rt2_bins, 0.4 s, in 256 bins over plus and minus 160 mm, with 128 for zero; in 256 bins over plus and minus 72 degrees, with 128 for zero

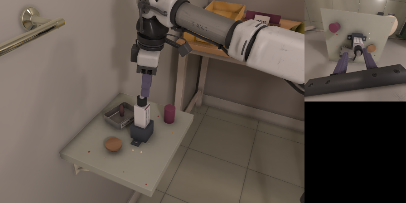R 690 -492 171, 5 -5 -100, 64 77 -1, 40. Camera 1015 13 571, -45 -66 -60, -83 55 2

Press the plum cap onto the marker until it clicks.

0 82 135 93 105 106 123 124
